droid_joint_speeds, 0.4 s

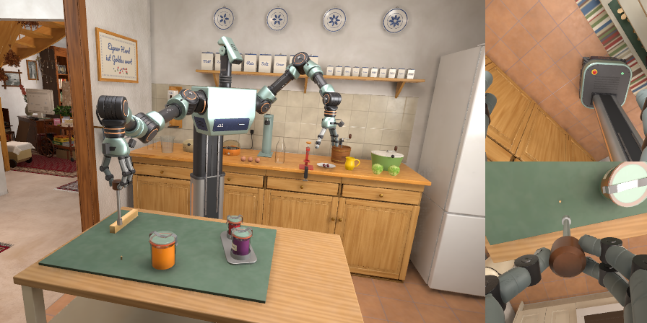R joints 47 57 54 37 -113 -65, 459 -679 299, -1 1 -100, 84 54 0, 23, tips 0 -21 145, 12 19 146, -12 19 147. L joints -25 147 109 -40 50 -77, 459 370 347, 0 0 -100, 0 -100 0, 126, tips 0 75 145, 12 -74 147, -12 -74 147. Torso joints 860. Base. Camera 1397 -918 604, -76 60 -24, 61 79 5

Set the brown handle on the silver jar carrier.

[0.05, -0.01, -0.12, -0.05, 0.05, -0.08, 0.93, 0.000, 0.000, 0.000, 0.000, 0.000, 0.000, 0.000, 0.000, 0.000, 0.01, 0.09, 0.04, 0.06, -0.03, 0.02, 0.00, 0.000, 0.000, 0.000, 0.000, 0.000, 0.000, 0.000, 0.000, 0.000, 0.000, -0.054, 0.159, 0.507]
